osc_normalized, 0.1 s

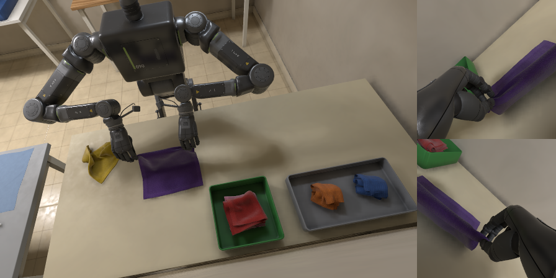R 394 -135 131, 18 3 -98, 97 16 18, 1, tips 15 43 122, 21 60 126, 4 58 125, -12 52 122, -28 53 109. L 388 101 131, 18 -2 -98, -98 11 -18, 0, tips 19 -45 122, 24 -60 126, 4 -56 125, -13 -50 122, -28 -52 109. Base. Camera 824 210 910, -50 -2 -87, 14 99 -10

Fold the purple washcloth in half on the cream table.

[-0.016, 0.001, -0.014, 0.003, 0.005, 0.000, 1.00, 0.000, 0.000, 0.000, 0.000, 0.000, 0.000, 0.000, 0.000, 0.000, 0.000, 0.000, 0.000, 0.000, 0.000, 0.000, -0.015, -0.002, -0.012, 0.002, 0.003, 0.001, 1.00, 0.000, 0.000, 0.000, 0.000, 0.000, 0.000, 0.000, 0.000, 0.000, 0.000, 0.000, 0.000, 0.000, 0.000, 0.000, 0.000, 0.000, 0.000]
